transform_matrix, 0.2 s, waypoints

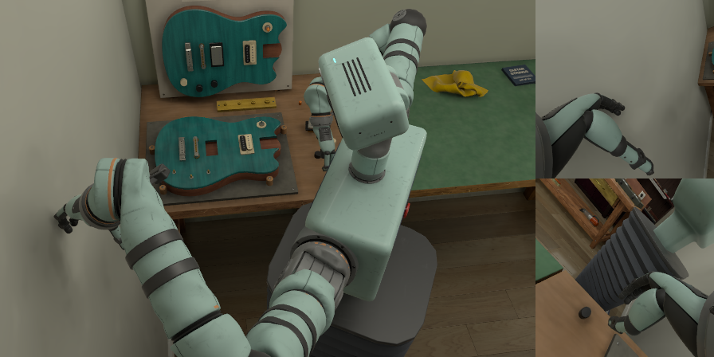R 149 -342 109, 1 0 -100, -53 85 0, 32, tips 12 17 104, 18 62 105, 4 62 105. L 346 343 544, 0 0 -100, -100 0 0, 81, tips 13 10 103, 18 -89 104, 4 -90 105. Base. Camera -67 665 1223, 24 -60 -76, -92 -39 2
right matrix: -0.848 -0.530 0.008 0.149 -0.530 0.848 0.004 -0.342 -0.009 -0.001 -1.000 0.109; gripper: 0.032; thumb: 0.012 0.017 0.104; index: 0.018 0.062 0.105; middle: 0.004 0.062 0.105
left matrix: -0.001 -1.000 0.000 0.346 -1.000 0.001 -0.003 0.343 0.003 0.000 -1.000 0.544; gripper: 0.081; thumb: 0.013 0.010 0.103; index: 0.018 -0.089 0.104; middle: 0.004 -0.090 0.105
base: 0.000 0.000 0.000

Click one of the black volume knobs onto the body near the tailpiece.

right matrix: -0.772 -0.635 -0.001 0.131 -0.635 0.772 0.003 -0.345 -0.001 0.003 -1.000 0.041; gripper: 0.033; index: 0.017 0.063 0.105
left matrix: 0.000 -1.000 0.000 0.347 -1.000 0.000 -0.001 0.343 0.001 0.000 -1.000 0.544; middle: 0.003 -0.090 0.105
base: 0.000 0.000 -0.001
